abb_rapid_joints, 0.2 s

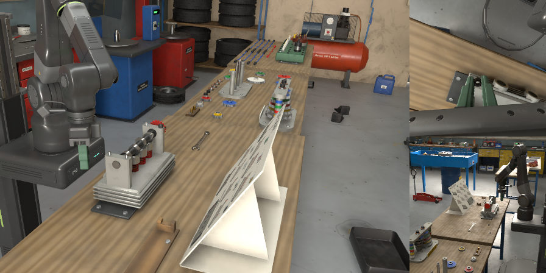R joints 30 21 114 0 45 -56, 314 -220 931, 0 0 -100, -44 90 0, 12. Torso joints 445. Base. Camera 840 -980 1400, -24 89 -40, 96 28 5
MoveAbsJ [29.7,21.3,113.8,-0.1,44.9,-56.1], vmax, fine, tool0;
g_MoveTo 12.1;
Set_torso [445.2];
Set_base [0.0,0.0,0.0];

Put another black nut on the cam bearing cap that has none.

MoveAbsJ [28.3,17.8,110.0,0.0,52.1,-70.2], vmax, fine, tool0;
g_MoveTo 0.3;
Set_base [0.1,0.1,0.0];
